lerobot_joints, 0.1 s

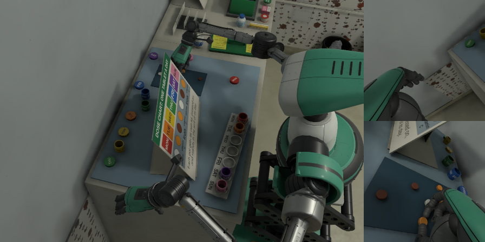R joints 83 54 -65 51 112 -82 -81, 599 -401 13, -1 0 -100, 31 95 -1, 5, tips 18 32 107, 19 60 108, 6 44 71, -9 40 63, -21 39 57. L joints 126 82 -93 107 83 -75 26, 532 380 212, 0 0 -100, -100 0 0, 96, tips 15 12 123, 21 -106 124, 4 -106 125, -13 -107 122, -28 -104 102. Torso joints 167. Base. Camera 335 755 1172, 13 -59 -79, -97 -25 2
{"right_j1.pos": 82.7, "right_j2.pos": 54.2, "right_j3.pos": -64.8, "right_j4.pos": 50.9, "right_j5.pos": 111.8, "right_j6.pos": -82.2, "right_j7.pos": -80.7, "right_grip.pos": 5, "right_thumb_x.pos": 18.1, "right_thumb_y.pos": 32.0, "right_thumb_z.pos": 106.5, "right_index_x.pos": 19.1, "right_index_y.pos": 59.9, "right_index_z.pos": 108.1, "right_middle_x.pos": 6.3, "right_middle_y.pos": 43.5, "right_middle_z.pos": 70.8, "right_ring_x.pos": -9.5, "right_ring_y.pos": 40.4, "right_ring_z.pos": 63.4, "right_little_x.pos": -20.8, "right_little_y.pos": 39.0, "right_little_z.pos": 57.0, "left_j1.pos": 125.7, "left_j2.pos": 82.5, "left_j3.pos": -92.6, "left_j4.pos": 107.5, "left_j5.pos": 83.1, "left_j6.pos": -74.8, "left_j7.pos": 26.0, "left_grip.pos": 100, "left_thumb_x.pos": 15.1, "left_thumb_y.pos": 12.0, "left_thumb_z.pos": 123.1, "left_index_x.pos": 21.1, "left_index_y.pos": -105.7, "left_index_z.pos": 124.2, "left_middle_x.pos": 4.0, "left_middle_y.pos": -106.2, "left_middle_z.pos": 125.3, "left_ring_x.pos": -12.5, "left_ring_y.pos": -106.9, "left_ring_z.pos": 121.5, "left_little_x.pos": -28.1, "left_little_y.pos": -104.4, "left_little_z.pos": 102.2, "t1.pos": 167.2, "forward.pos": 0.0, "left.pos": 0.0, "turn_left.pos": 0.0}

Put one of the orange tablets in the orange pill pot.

{"right_j1.pos": 83.2, "right_j2.pos": 54.4, "right_j3.pos": -64.7, "right_j4.pos": 51.1, "right_j5.pos": 111.6, "right_j6.pos": -82.8, "right_j7.pos": -80.2, "right_grip.pos": 0, "right_thumb_x.pos": 18.2, "right_thumb_y.pos": 41.8, "right_thumb_z.pos": 102.5, "right_index_x.pos": 19.6, "right_index_y.pos": 48.8, "right_index_z.pos": 103.1, "right_middle_x.pos": 6.3, "right_middle_y.pos": 43.5, "right_middle_z.pos": 68.7, "right_ring_x.pos": -9.5, "right_ring_y.pos": 40.5, "right_ring_z.pos": 61.1, "right_little_x.pos": -20.5, "right_little_y.pos": 39.6, "right_little_z.pos": 54.8, "left_j1.pos": 125.7, "left_j2.pos": 82.4, "left_j3.pos": -92.6, "left_j4.pos": 107.5, "left_j5.pos": 83.1, "left_j6.pos": -74.8, "left_j7.pos": 26.0, "left_grip.pos": 100, "left_thumb_x.pos": 15.1, "left_thumb_y.pos": 12.0, "left_thumb_z.pos": 123.1, "left_index_x.pos": 21.1, "left_index_y.pos": -105.7, "left_index_z.pos": 124.2, "left_middle_x.pos": 4.0, "left_middle_y.pos": -106.2, "left_middle_z.pos": 125.3, "left_ring_x.pos": -12.5, "left_ring_y.pos": -106.9, "left_ring_z.pos": 121.5, "left_little_x.pos": -28.1, "left_little_y.pos": -104.4, "left_little_z.pos": 102.2, "t1.pos": 167.2, "forward.pos": 0.0, "left.pos": 0.0, "turn_left.pos": 0.0}
